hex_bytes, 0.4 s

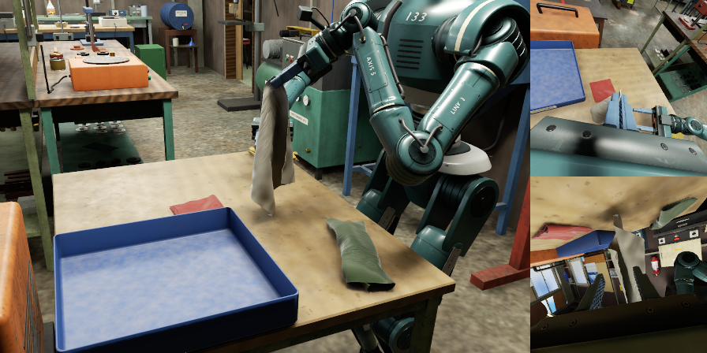R 17 384 1168, -11 20 -97, 99 -1 -11, 50. L 30 194 1043, -77 62 16, 12 -11 99, 2. Base. Camera 518, 1 37 93, 100 -2 0

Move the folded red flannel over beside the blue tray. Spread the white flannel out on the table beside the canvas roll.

84B8319647FE80B8048AE800800800800800800F8D800800800
